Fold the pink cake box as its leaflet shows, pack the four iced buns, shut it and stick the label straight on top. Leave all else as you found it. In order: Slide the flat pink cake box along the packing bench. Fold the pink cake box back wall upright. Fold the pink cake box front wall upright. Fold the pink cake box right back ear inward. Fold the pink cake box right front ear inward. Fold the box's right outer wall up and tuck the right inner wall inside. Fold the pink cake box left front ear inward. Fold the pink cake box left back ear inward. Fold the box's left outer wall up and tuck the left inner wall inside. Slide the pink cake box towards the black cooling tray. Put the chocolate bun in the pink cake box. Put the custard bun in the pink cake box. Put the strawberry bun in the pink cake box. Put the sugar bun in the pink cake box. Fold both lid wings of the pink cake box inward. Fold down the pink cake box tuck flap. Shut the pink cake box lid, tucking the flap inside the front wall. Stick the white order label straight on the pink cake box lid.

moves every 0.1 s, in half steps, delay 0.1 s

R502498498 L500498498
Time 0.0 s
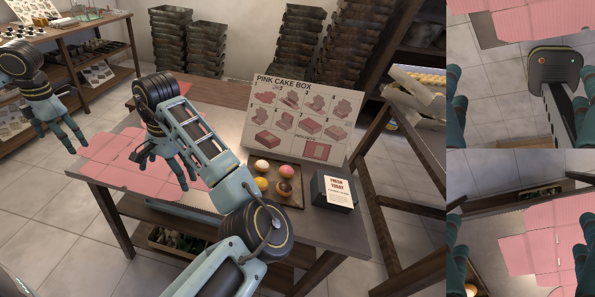C541 R476601340500600500411500545112t519434631i519566631m481566631r481434631e522577287 L397601366500600500589500455112t519566631i519434631m481434631r481566631e331578343

R502494496 L502492496
R502482496e500482500 L502480496e502484502
R500468496e500468500 L502466496e502468502
R500460498e500460500 L502462498e500460500
R500468498 L500470496e500466500
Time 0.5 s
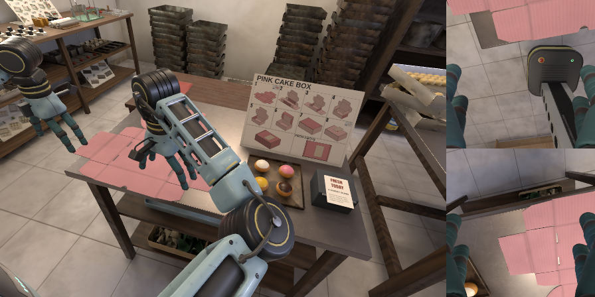C541 R476599340500600500411500545112t519434631i519566631m481566631r481434631e522575287 L397599366500600500589500455112t519566631i519434631m481434631r481566631e331576343

Le502486500
hold
R502498498
L502498498
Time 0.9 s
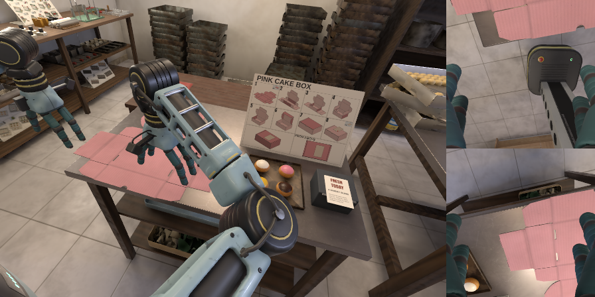C541 R476595340500600500411500545112t519434631i519566631m481566631r481434631e522571287 L397595366500600500589500455112t519566631i519434631m481434631r481566631e331572343

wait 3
L502498498
L508502503504504498500
L519508510509510493500e502496502
L534514521515518487500e498496500
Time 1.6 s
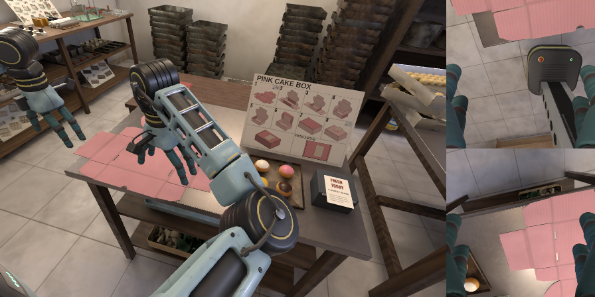C541 R476596340500600500411500545112t519434631i519566631m481566631r481434631e522571287 L397595366500600500589500454112t519566631i519434631m481434631r481566631e332572343

L547518530523528482500e500498500
L562520543532538477500e500498500
L577522552542550474500e500498500
L590520561552562471500e496494498
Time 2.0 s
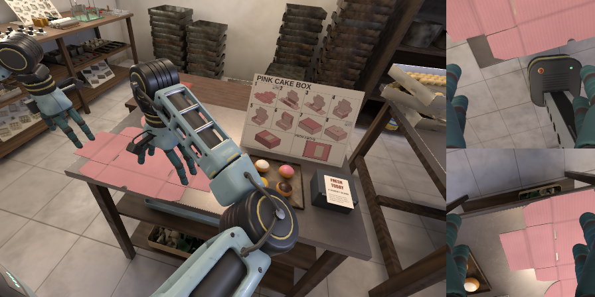C541 R476595340500600500411500545112t519434631i519566631m481566631r481434631e522571287 L405598372510599511581498441112t519566631i519434631m481434631r481566631e332572344

L600514566564576470500e494494497
L608506567578588473500e492496495
L616496562592600476500e492494495
L621486550609612483500e489496493
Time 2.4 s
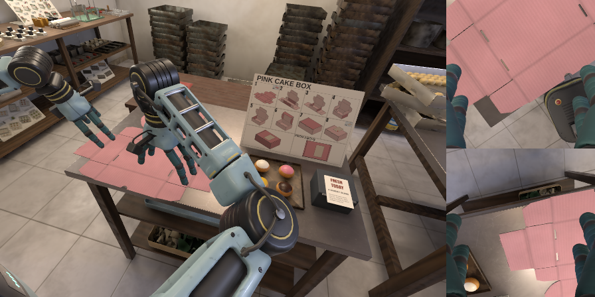C541 R476596340500600500411500545112t519434631i519566631m481566631r481434631e522571287 L418601381529591530558508419112t519566631i519434631m481434631r481566631e332571344

L621478532628624493500e487496491
L615476504651636505500e485500487
L598484477668638518500e483504483
L573500458673628525500e478506480
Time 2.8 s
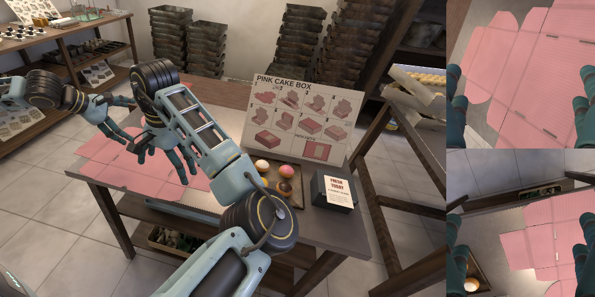C541 R476596340500600500411500545112t519434631i519566631m481566631r481434631e522571287 L439598389564558551498567426112t519566631i519434631m481434631r481566631e330571342

L544518448665612528500e476506478
L519536444647598525500e476506478
L508546435624594521500e483504483
L507546415604600521500e491502491
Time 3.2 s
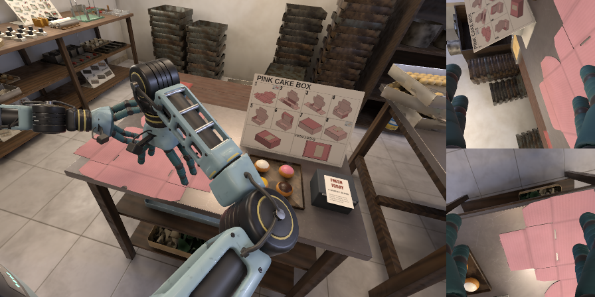C541 R476595340500600500411500545112t519434631i519566631m481566631r481434631e522571287 L447598384585529545467594503112t519566631i519434631m481434631r481566631e327572340

L512542383590614524500
L514540354583628533500e517500517
L505538343580634543500e533498529
L485540355581634553500e541496537
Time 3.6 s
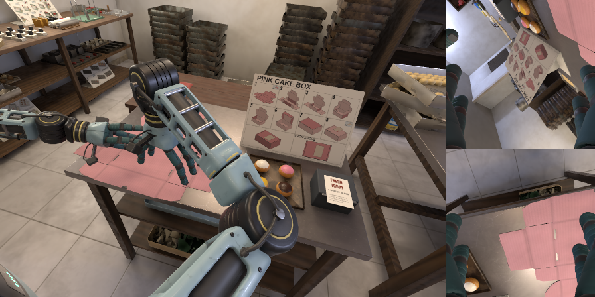C541 R476596340500600500411500545112t519434631i519566631m481566631r481434631e522571287 L449603368597524506478572566112t519566631i519434631m481434631r481566631e326572339

L462544389582624563500e552492542
L442544435584608571500e556484543
L428540484585588577500e556482541
L422530527583568577500e553480538
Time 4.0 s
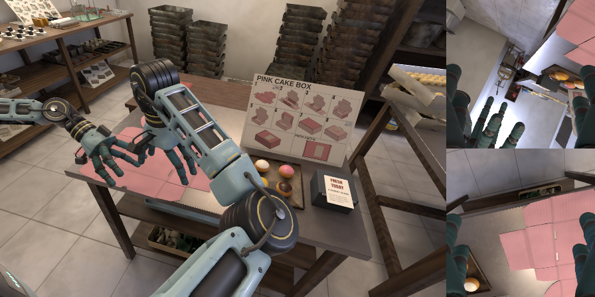C541 R476595340500600500411500545112t519434631i519566631m481566631r481434631e522571287 L446610347574556463518536591112t519566631i519434631m481434631r481566631e332571344

L421512557579550576500e551480534
L426494575574536570500e549480530
L435478580568522562500e546482526
L444468577559514553500e536482521
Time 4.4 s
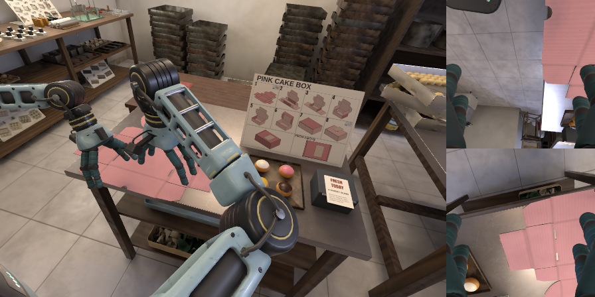C541 R476596340500600500411500545112t519434631i519566631m481566631r481434631e522571287 L433615353535591477539509592112t519566631i519434631m481434631r481566631e339568349

L454464566550506542500e529484516
L464468551539502533500e523490512
L475474534528500522500
L488484519517500515500
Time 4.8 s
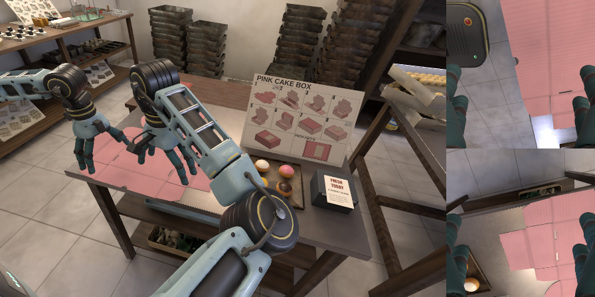C541 R476595340500600500411500545112t519434631i519566631m481566631r481434631e522571287 L424610365511599502544493589112t519566631i519434631m481434631r481566631e343565351

L495490508
hold
hold
hold
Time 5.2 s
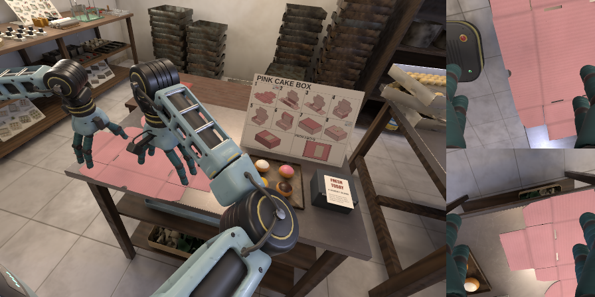C541 R476596340500600500411500545112t519434631i519566631m481566631r481434631e522571287 L423609367505599509545490589112t519566631i519434631m481434631r481566631e345565352

hold
hold
L500498496
L499498494
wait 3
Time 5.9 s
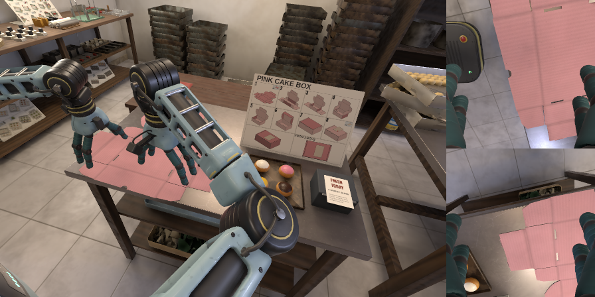C541 R476596340500600500411500545112t519434631i519566631m481566631r481434631e522571287 L422608367504599509545490589112t519566631i519434631m481434631r481566631e345564352

R513498491502484500500t500502500i500498500m500498500r500502500e517482488 L502498498t500498500i500502500m500502500r500498500
R525500484502468498500t500505500i500495500m500495500r500505500e530468477 Lt500495500i500505500m500505500r500495500
R538500479502454498500e543456464 Lt500495500i500505500m500505500r500495500
R544502474502450496500t500504500i500496500m500496500r500504500e547448458 Lt500495500i500505500m500505500r500495500
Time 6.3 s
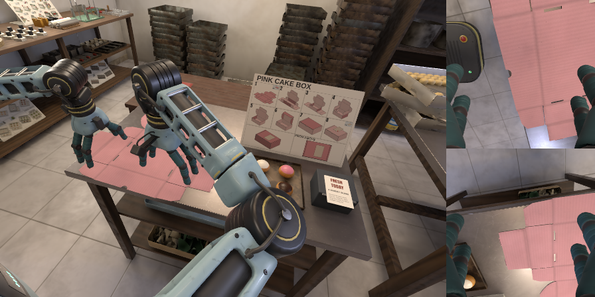C541 R478596339501600500407501537108t519438631i519562631m481562631r481438631e524569286 L423608367504599509545490589109t519562631i519437631m481437631r481563631e345565352

R552506471500448496500t500504500i500496500m500496500r500504500e550446450 Lt500495500i500505500m500504500r500495500
R554510469500448496500t500504500i500496500m500496500r500504500e545452444 Lt500495500i500504500m500504500r500495500
R550512472500446498500t500504500i500496500m500496500r500504500e540460448 Lt500496500i500504500m500504500r500496500
R544514474500446498500t500504500i500496500m500496500r500504500e530476457 Lt500496500i500504500m500504500r500496500
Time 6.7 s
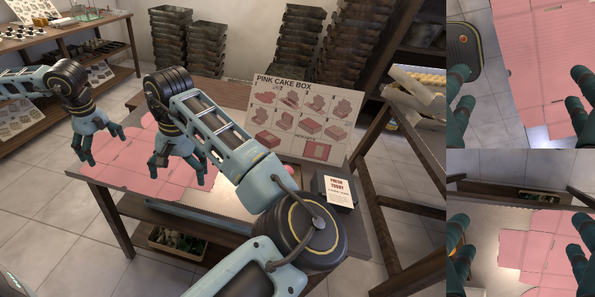C541 R486597335503600502401503510098t519443631i519557631m481557631r481443631e531561279 L423608367505599509545490589097t519556631i519443631m481443631r481557631e345565352

R538512479502446496500t500504500i500496500m500496500r500504500 Lt500496500i500504500m500504500r500496500
R534514479502446496500t500504500i500496500m500496500r500504500 Lt500496500i500504500m500504500r500496500
R534514479502448496500t500504500i500496500m500496500r500504500 Lt500496500i500504500m500504500r500496500
R536516479502448496500t500504500i500496500m500496500r500504500 Lt500496500i500504500m500504500r500496500
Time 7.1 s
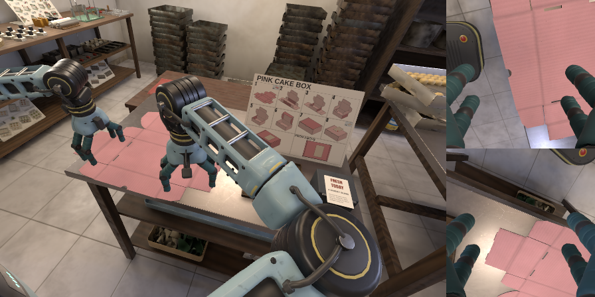C541 R492599332504600503402504481089t519448631i519553631m481553631r481447631e536559272 L423608367504599509545490589087t519551631i519448631m481447631r481552631e345564352

R538516479502448496500t500504500i500496500m500496500r500504500 Lt500496500i500504500m500504500r500496500
R540516478502446496500t500504500i500496500m500496500r500504500 Lt500496500i500504500m500504500r500496500
R540518478502446496500t500504500i500496500m500496500r500504500 Lt500496500i500504500m500504500r500496500
R540518476502446496500t500504500i500496500m500496500r500504500 Lt500495500i500504500m500504500r500496500
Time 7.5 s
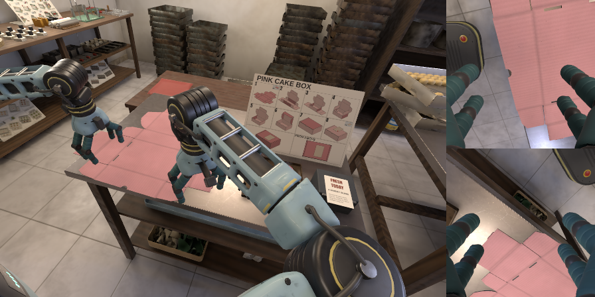C541 R498602329505600506413507451078t519454631i519548631m481548631r481452631e540560264 L423608367504599509545490589077t519546631i519452631m481452631r481547631e345564352

R542520476500448496500t500504500i500496500m500496500r500504500 Lt500495500i500504500m500504500r500496500
R542518476500448496500t500504500i500496500m500496500r500504500 Lt500495500i500504500m500504500r500496500
R542520476502448496500t500504500i500496500m500496500r500504500 Lt500495500i500504500m500504500r500496500
R542520476502446496500t500505500i500496500m500496500r500504500 Lt500495500i500504500m500504500r500496500
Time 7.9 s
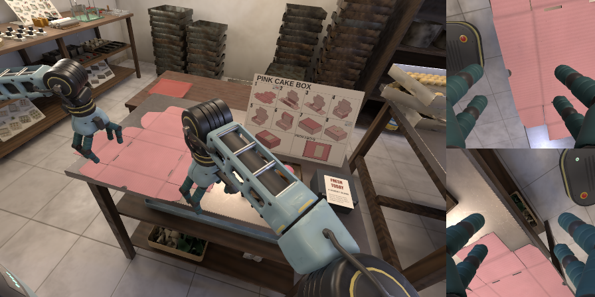C541 R504605326505600507427508432070t519458631i519544631m481544631r481456631e542562259 L423608367504599509545490589068t519540631i519456631m481456631r481543631e345564352

R542520476502446496500t500505500i500496500m500496500r500504500 Lt500495500i500505500m500504500r500495500
R540518476502450496500t500505500i500496500m500496500r500504500 Lt500495500i500505500m500504500r500495500
R529512483502462496500t500505500i500496500m500496500r500504500 Lt500495500i500505500m500505500r500495500
Rt500505500i500496500m500496500r500504500 Lt500495500i500505500m500505500r500495500
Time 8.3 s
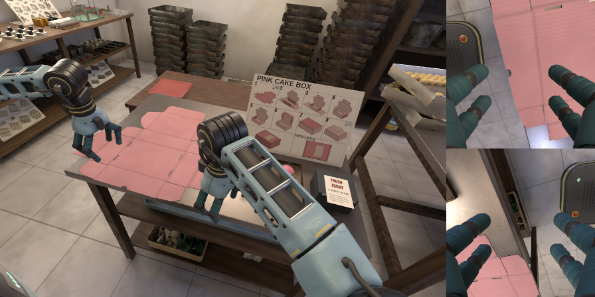C541 R511608322504599509451510413058t519465631i519539631m481539631r481461631e545563250 L423608367504599509545490589055t519533631i519462631m481461631r481538631e345564352

Rt500505500i500495500m500495500r500505500 Lt500495500i500505500m500505500r500495500
Rt500505500i500495500m500495500r500505500 Lt500495500i500505500m500505500r500495500
Rt500505500i500495500m500495500r500505500 Lt500495500i500505500m500505500r500495500
Rt500505500i500495500m500495500r500505500 Lt500495500i500505500m500505500r500495500
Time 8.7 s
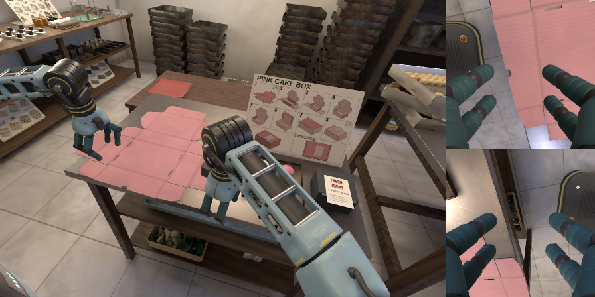C541 R512608322505599510455511411047t519471631i519534631m481534631r481466631e545563249 L423608367504599509545490589043t519527631i519468631m481467631r481532631e345564352

Rt500506500i500495500m500495500r500505500 Lt500494500i500505500m500505500r500495500
Rt500506500i500495500m500495500r500505500 Lt500494500i500505500m500505500r500495500
R498498496t500506500i500494500m500494500r500506500 Lt500494500i500506500m500506500r500494500
Rt500506500i500494500m500494500r500506500 Lt500494500i500506500m500506500r500494500
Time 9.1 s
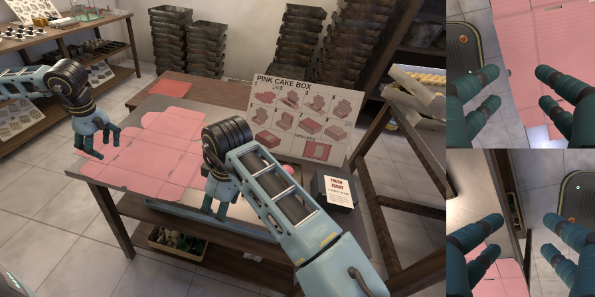C541 R512608322505599510455511411034t519478631i519528632m481528632r481472632e545563249 L423608367504599509545490589030t519520631i519473631m481473631r481526631e345564352

Rt500506500i500494500m500494500r500506500 Lt500494500i500506500m500506500r500494500
Rt500506500i500494500m500494500r500506500 Lt500494500i500506500m500506500r500494500
Rt500506500i500494500m500494500r500506500 Lt500494500i500506500m500506500r500494500
Rt500506500i500494500m500494500r500506500 Lt500494500i500506500m500506500r500494500
